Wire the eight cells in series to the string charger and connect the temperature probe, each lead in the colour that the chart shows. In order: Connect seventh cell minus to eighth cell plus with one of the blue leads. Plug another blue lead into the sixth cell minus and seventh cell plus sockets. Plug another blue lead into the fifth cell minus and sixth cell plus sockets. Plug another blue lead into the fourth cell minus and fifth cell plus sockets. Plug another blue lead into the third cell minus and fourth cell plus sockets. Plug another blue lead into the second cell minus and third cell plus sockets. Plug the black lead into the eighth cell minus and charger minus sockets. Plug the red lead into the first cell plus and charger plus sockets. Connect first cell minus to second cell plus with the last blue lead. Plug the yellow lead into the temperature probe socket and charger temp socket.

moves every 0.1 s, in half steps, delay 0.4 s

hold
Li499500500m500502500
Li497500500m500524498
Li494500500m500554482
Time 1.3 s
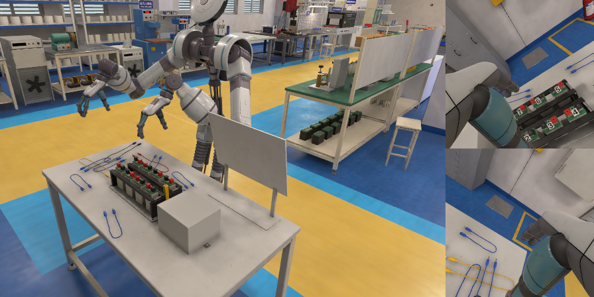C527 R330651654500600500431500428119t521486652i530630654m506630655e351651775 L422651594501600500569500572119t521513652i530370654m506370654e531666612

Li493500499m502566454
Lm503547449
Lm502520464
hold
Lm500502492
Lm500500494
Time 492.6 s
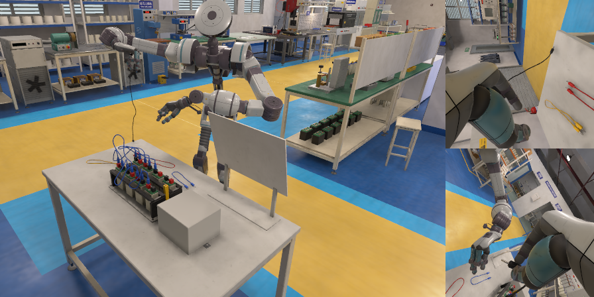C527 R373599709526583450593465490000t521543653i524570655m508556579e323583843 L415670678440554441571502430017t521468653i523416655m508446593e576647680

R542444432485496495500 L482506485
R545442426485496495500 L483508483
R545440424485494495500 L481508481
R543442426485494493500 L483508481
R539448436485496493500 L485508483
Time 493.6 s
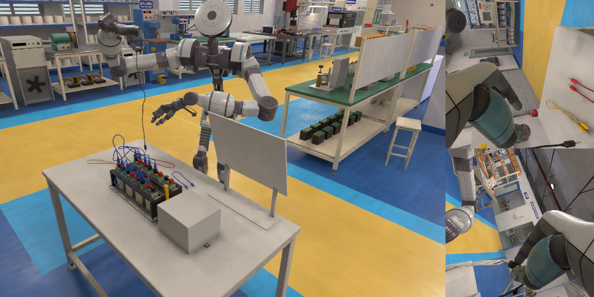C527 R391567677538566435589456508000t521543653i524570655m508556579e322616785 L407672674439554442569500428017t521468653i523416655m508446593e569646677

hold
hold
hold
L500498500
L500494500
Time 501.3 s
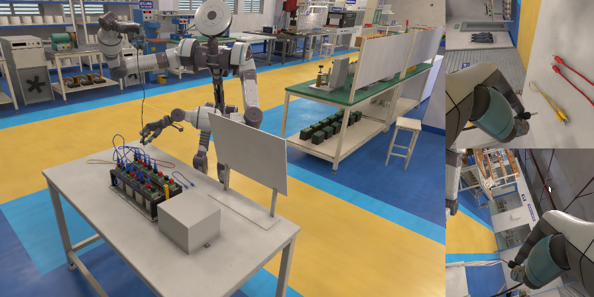C527 R394563674539563433589456510000t522543654i524570655m508556579e324617779 L391697660452556432582500443003t522459653i524426655m509446593e551666685

Lt502487495i502513494
Li502512496m500500496
Lt502487496i502512496m500500496
Lm500500496
Li502513496m500500496
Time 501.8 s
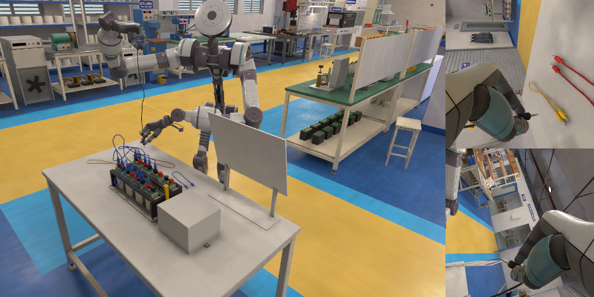C527 R394563674539563433589456510000t522543654i524570655m508556579e324617779 L391697660452556432582500443000t521457653i524430655m509446591e551666685

hold
Lm500500496
hold
Lm500500496
hold
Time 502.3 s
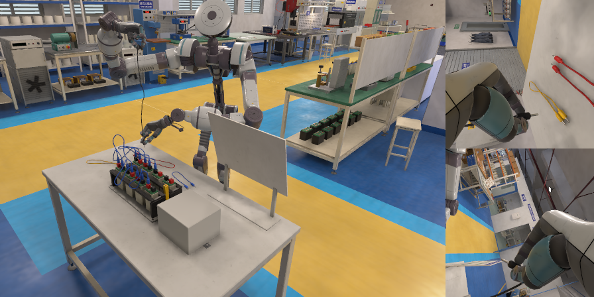C527 R394563674539563433589456510000t522543654i524570655m508556579e324617779 L391697660452556432582500443000t521457653i524430655m509445584e551666685

Lm500499498
R498502500
R490508498 L508490503
R479518494500498502500e499504508 L519478505
R455534489499496506500e498506512 L539456510
R436552483499494508500e498510514 L558438516500500502500
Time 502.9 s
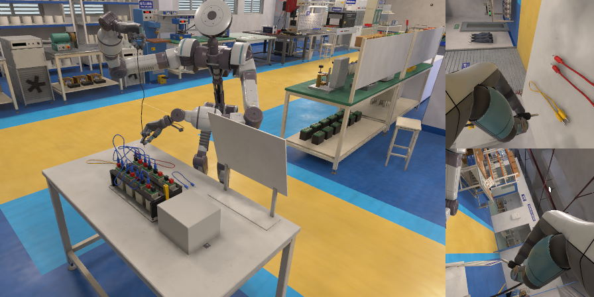C527 R394563674539563433589456510000t522543654i524570655m508556579e324617779 L391697660452556432582500443000t521457653i524430655m509445579e551666685

R422564479500494510500 L570424520
R419570476500494510500 L574420520502500502500
R423572477500492512500 L570412518
R429578478500492512500 L564410519
R438582482500492514500e504514503 L552400517502502500500
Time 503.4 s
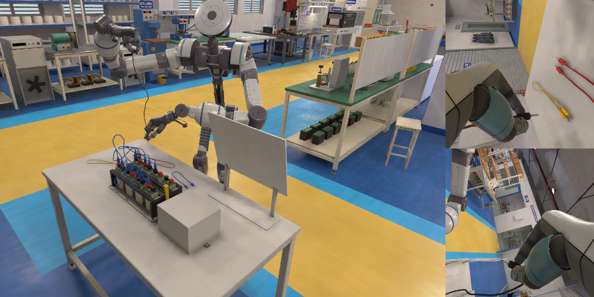C527 R387569672539563433590458512000t522543654i524570655m508556579e323618782 L397691661452556432582501443000t521457653i524430655m509444579e558663684

R448586483500492514500e503516505 L540396515502502502500
R456590487499492516500e504516503 L533390511502500502500
R460594485499490516500e504518501 L528392513
R462592486499490516500e504516499 L525386510502500502500
R466592486500492514500e504518499 L521390510
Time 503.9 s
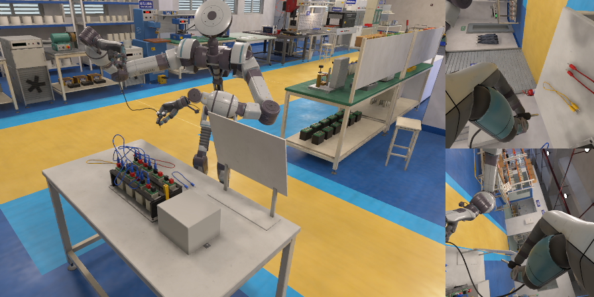C527 R366590666537566435592467520000t522543654i524570655m508556579e324624782 L416666667451555433582503442000t521457653i524430655m509444579e574652681

R478592488500492514500e506520501 L509388506502500502500
R491592492500492514500e505520505 L497388506
R503594494499492516500e505522507 L485386504502500502500
R509596495497490516500e505524509 L478388500
R513592496498490514500 L474388500502502502500
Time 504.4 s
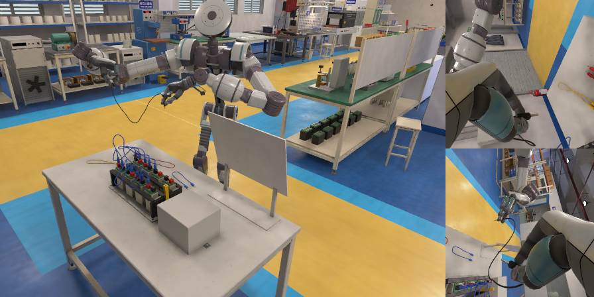C527 R355615662535569437594479528000t522543654i524570655m508556579e325629783 L423637670449555433582505442000t521457653i524430655m509444579e579636676

R512592498500492514500 L474386500e457426477
R516590499500492512500 L474392500502500502500e457428481
R522584502498492512500 L468394499499500504500e452432482
R536576504 L456412495
R547564508499498504500 L442422493500500502500
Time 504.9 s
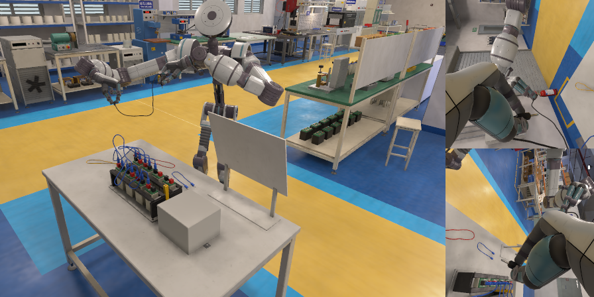C527 R355639661531572438593492537000t522543654i524570655m508556579e327635784 L419607671448555435581507442000t521457653i524430655m509444579e570619669

R557554509 L433432491502500502500
R563550510 L429438488
R565548511e506518515 L429442488
R561542512 L435446489
R545532509 L451460492499500504500
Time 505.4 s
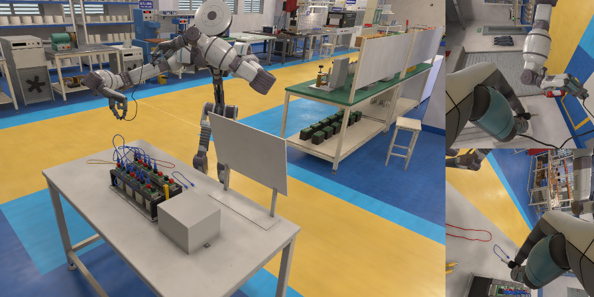C527 R363660661528574439591500542000t521543654i524570655m508556579e329642787 L409582669447555435581509442000t521457653i524430655m509444579e556602664

R529522507t501510497i502489496 L468476495
R516508503t501504499i501496499 L486488498
Rt500499500i500501500 L496494497
hold
R500500500 Lt503488497
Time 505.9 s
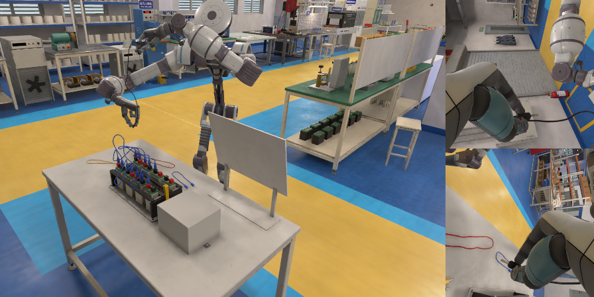C527 R378672664528574439591500542000t521543654i524570655m508556579e330647791 L392568667447555436581510442000t521457653i524430655m509444579e538592663

Rt500499500i499501500
Rt500498500i499503500m500500502
Rt500495500i499507500m500501505
Rt500497499m500500506
Rm500498509
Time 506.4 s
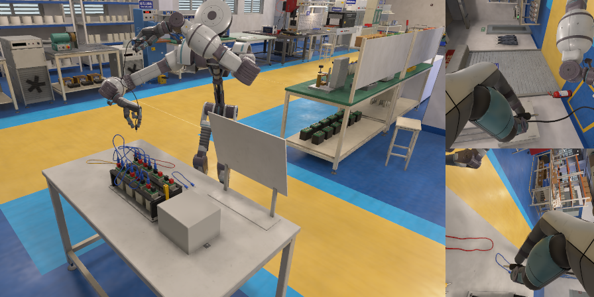C527 R380673665528574439591500542001t521541654i524571655m508556579e330648792 L390566666446554435581511442000t521457653i524430655m509444579e536591663

Rm500498507
hold
Rm500500503
Rm500500503
Rt500498500i500502500
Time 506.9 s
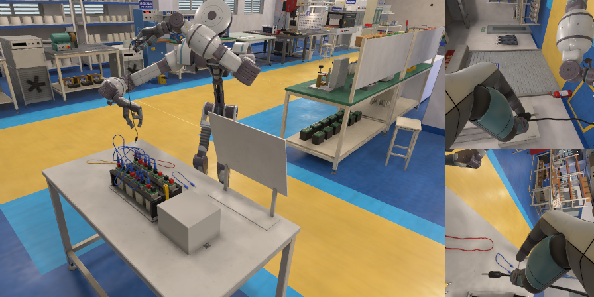C527 R380673665528574439591500542008t521538653i523578655m508555586e330648792 L390566666446554435581511442000t522457653i524430655m509444579e536591663

R497498504498500500500t500494500i499506500
R494494509494500499500
R491488519487500494500
R487484530481500491500 L500500502
R481482541481500491500
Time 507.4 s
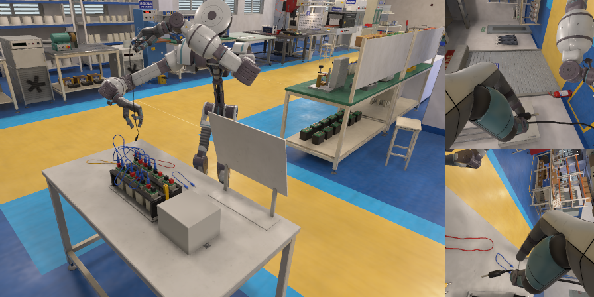C527 R380673665528574439591500542008t521537653i523579655m508554593e330648792 L390566666446554435581511442000t522457653i524430655m509444579e536591663

R478480547485500493500
R483484542
R489490531e488474535
R494496513500498500500
R497500504
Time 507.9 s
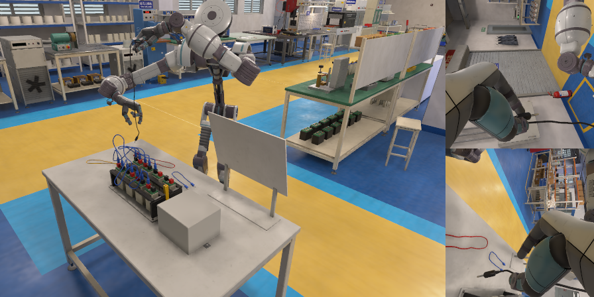C527 R377670670531565431591500542016t521532653i523584655m509554593e328646803 L390566666446554436580511442000t522457653i524430655m509444579e536591663

hold
hold
hold
hold
hold
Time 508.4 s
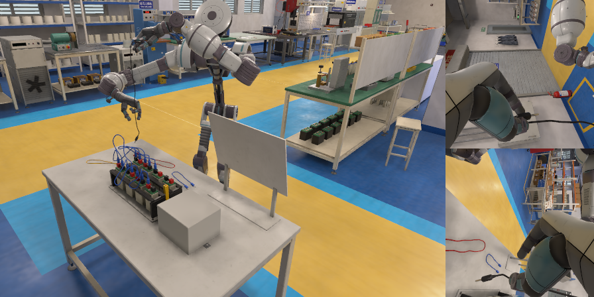C527 R375667677533562429591500542016t521532653i523584655m509554593e326642811 L390566666446554435581511442000t522457653i524430655m509444579e536591663

hold
hold
hold
hold
hold
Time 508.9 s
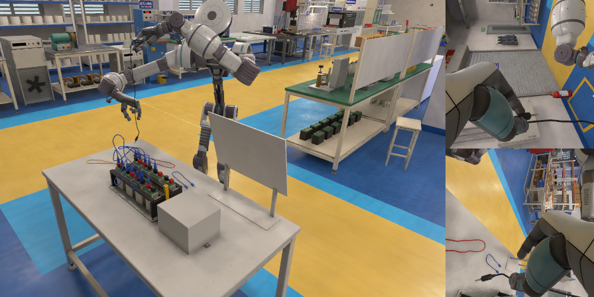C527 R374667677533562429591500542016t521532653i523584655m509554593e326642811 L390566666446554435581511442000t522457653i524430655m509444579e536591663

hold
hold
hold
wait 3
R503508496499500506500
R506516491500500514500
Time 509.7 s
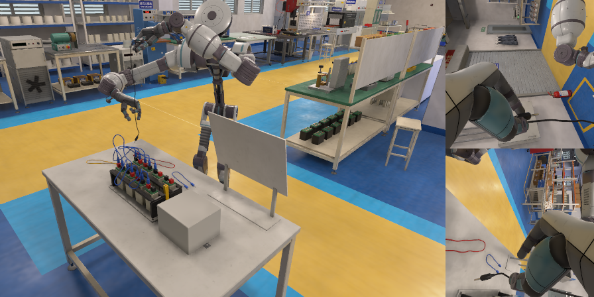C527 R374667677533562429591500542016t521532653i523584655m509554593e326642811 L390566666446554435581511442000t522457653i524430655m509444579e536591663

R511528484500498524500
R516538478501498533500
R518546477502498539500
R518548475501498541500
R518546475499498540500
R518546475500498536500
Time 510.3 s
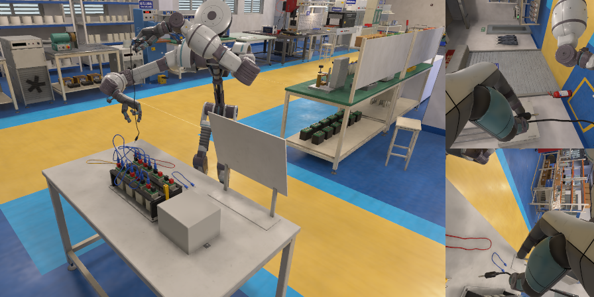C527 R375670675529564429590506542016t521532653i523584655m509554593e326642809 L390566666446554435581511442000t522457653i524430655m509444579e536591663

R517538472501498529500
R513530470501500518500
R511524467
R509520467
R509514473
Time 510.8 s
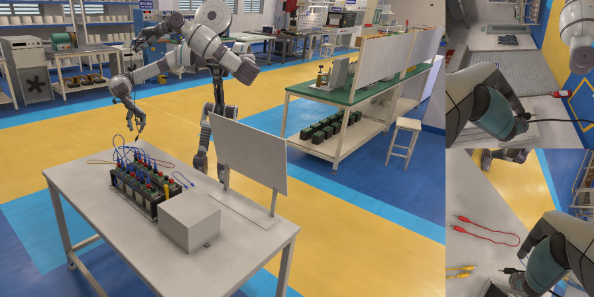C527 R379683668506570429581539545016t521532653i523584655m509554593e328645798 L390566666446554435581511442000t522457653i524430655m509444579e536591663

R505508483
R501504492
R500500498
hold
hold
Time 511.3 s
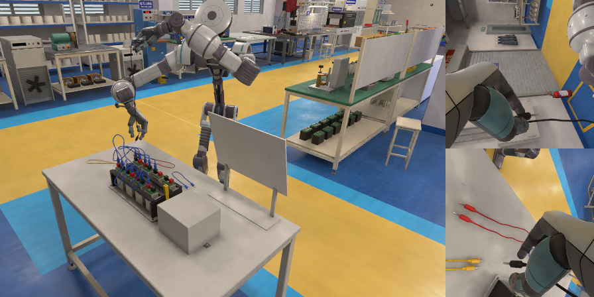C527 R382690660500571430577545545016t521532653i523584655m509554593e332651789 L390566666446554435581511442000t522457653i524430655m509444579e536591663

hold
hold
hold
hold
hold
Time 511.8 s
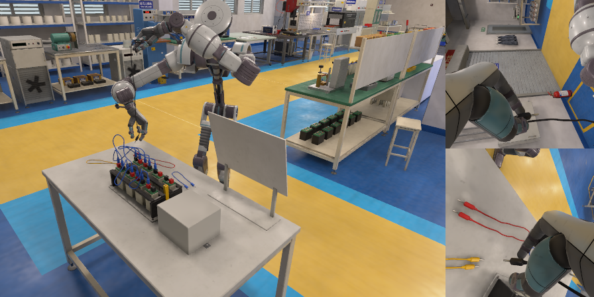C527 R382690659500571430577545545016t521532653i523584655m509554593e333651788 L390566666446554435581511442000t522457653i524430655m509444579e536591663

hold
hold
hold
hold
hold
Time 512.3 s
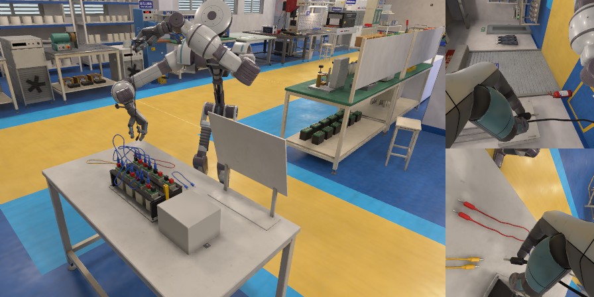C527 R382690659500571429577545545016t521532653i523584655m509554593e333651788 L390566666446554435581511442000t522457653i524430655m509444579e536591663

hold
hold
hold
hold
R507502507
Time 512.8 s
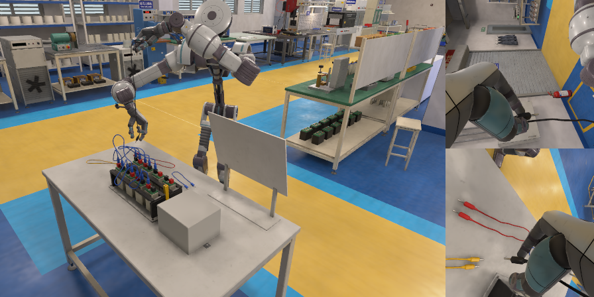C527 R382690659500571429577545545016t521532653i523584655m509554593e333651788 L390566666446554435581511442000t522457653i524430655m509444579e536591663

R512504514
R510504512
hold
hold
hold
hold
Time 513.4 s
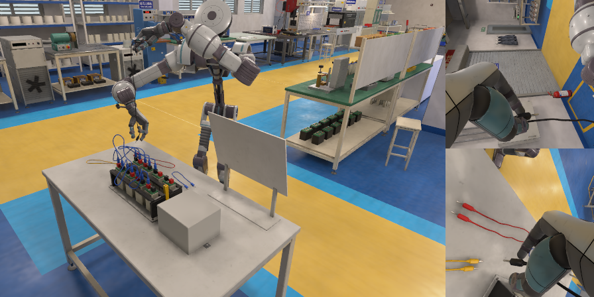C527 R383691660500571429577545545016t521532653i523584655m509554593e332651789 L390566666446554435581511442000t522457653i524430655m509444579e536591663

hold
hold
hold
Rt500503500i500496500
Rt500504500i500495500
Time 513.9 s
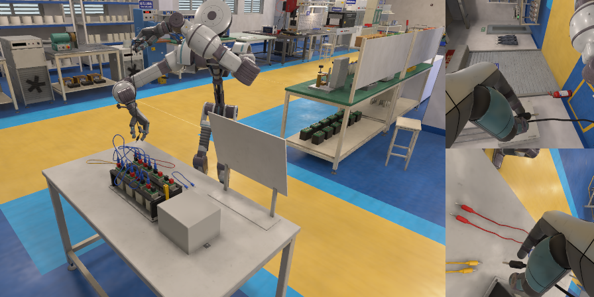C527 R384691661500571429577545545016t521532653i523584655m509554593e332651789 L390566666446554435581511442000t522457653i524430655m509444579e536591663

Ri501495500
Rt500503500i501495500
Rt500503500i501495500
Ri500495500 Lt503487496
Rt500503500i500495500
Rt500503500i500495500
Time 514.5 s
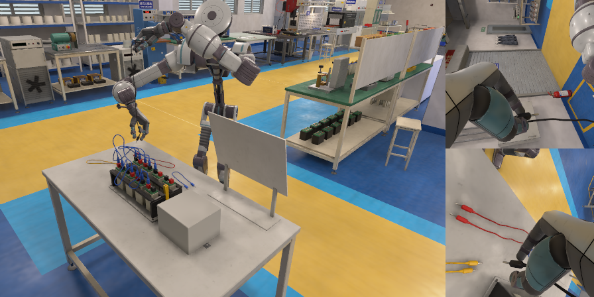C527 R384691661500571429577545545010t521536653i523579655m509554593e332651789 L390566666446554435581511442000t522457653i524430655m509444579e536591663

Rt500503500i501495500
Rt500503500i501494500
Rt500499500i500498499
Rt501505499i501494498m500500498
Rt501510497i501491496m500499496
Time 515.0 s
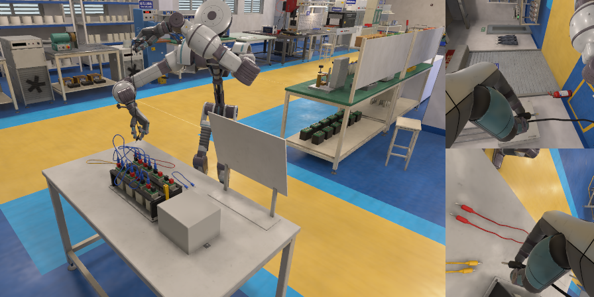C527 R384691661500571429577545545002t522540653i524571655m508554593e332651789 L390566666446554435581511442000t522457653i524430655m509444579e536591663

Rt502514496i502489496
Rm500500496
Ri502488496m500500496
Rm500500496
Rm500500496
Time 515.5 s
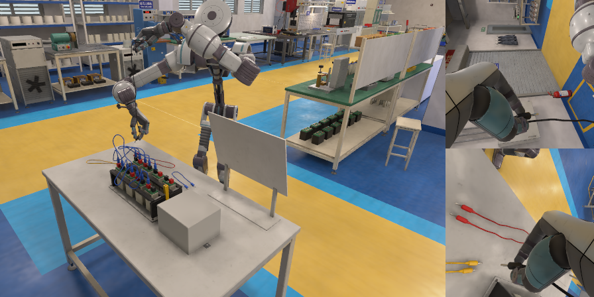C527 R384691661500571429577545545000t521541653i525568655m509554590e332651789 L390566666446554435581511442000t522457653i524430655m509444579e536591663

Rm500500496
hold
Rm500500496 B501499500
B504495502
B508489504
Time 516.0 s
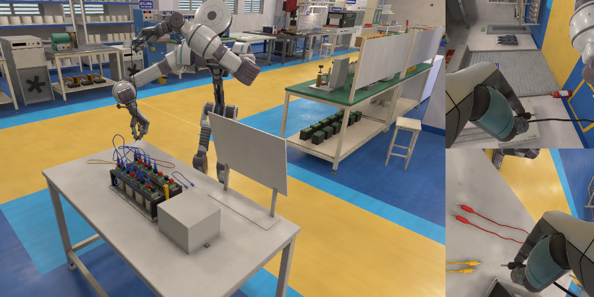C527 R384691661500571429577545545000t521541653i525568655m509554585e332651789 L390566666446554435581511442000t522457653i524430655m509444579e536591663

Ri502489496m500502499 B512484506
L492504497500500498500 B516479507
B520474509
B523469511
B525466512
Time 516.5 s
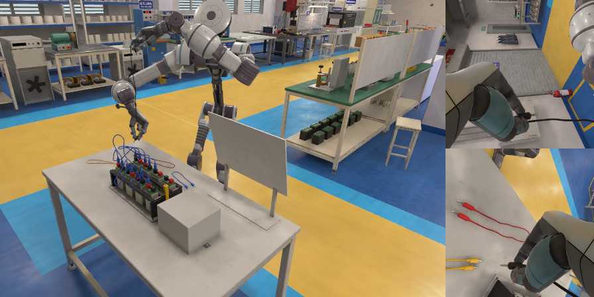C527 R383690660500571429577545545000t521541653i525568655m509554580e330651787 L390566665446554435581511442000t522457653i524430655m509444579e534591663

B527465513
B528464513
B529463513
L500500498 B529463513
B528464513
